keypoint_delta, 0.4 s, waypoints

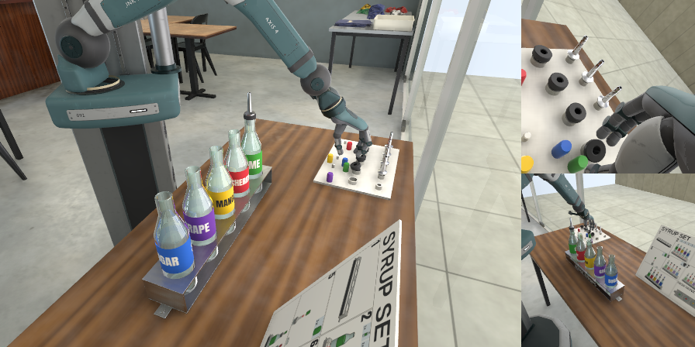R 250 429 793, 0 100 0, 100 0 -3, 32, tips 15 25 124, 24 71 126, 7 74 127. Base. Camera 506, 0 54 84, 100 1 0

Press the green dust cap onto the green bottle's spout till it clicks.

R500501501509500500491500500t500504500i500494499m500490498 B500500500
